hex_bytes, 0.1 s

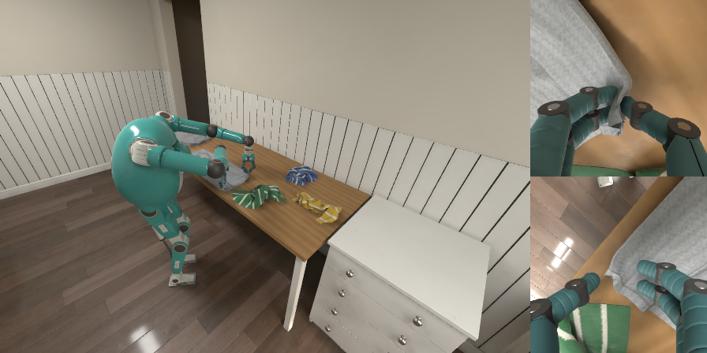R -243 814 1210, 1 100 -7, 0 7 100, 37, tips 0 -28 145, 12 27 147, -12 26 147. L -83 813 1387, 0 100 -1, 100 0 1, 0, tips 0 8 143, 12 -8 144, -12 -8 144. Base. Camera 1666, 2 52 85, 100 -5 0

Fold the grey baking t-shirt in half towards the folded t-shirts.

7FF7F980381D8107FFA2B800800800800800800800800800800800800800800800FFF800800800800800800800800800800800800
